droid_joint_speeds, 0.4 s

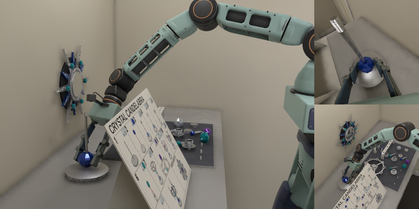R joints 17 73 20 67 34 39 -106, 703 108 853, 23 60 -76, 93 -36 0, 55. Torso joints 445. Base. Camera 337 1082 1268, 15 -96 -23, -99 -16 2

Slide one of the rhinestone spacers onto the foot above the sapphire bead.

[0.13, -0.18, 0.01, 0.20, -0.01, 0.03, -0.03, 0.50, 0.000, 0.001, 0.000, 0.000]
